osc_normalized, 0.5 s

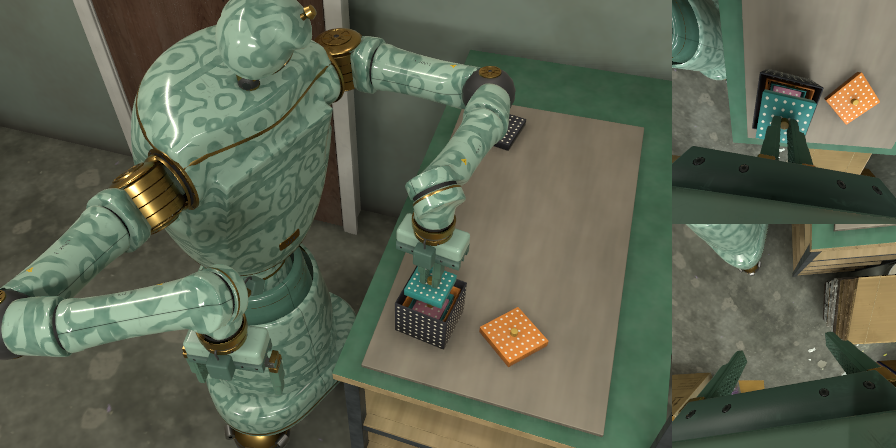R 418 -340 190, 0 1 -100, 87 50 1, 110. L 504 22 144, 1 -1 -100, 97 24 1, 11. Camera 927 -596 1121, -48 46 -74, 74 67 -7

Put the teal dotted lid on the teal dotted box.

[0.000, 0.000, 0.000, 0.000, 0.000, 0.000, -1.00, 0.002, 0.025, -0.253, 0.000, 0.000, 0.000, 0.87]
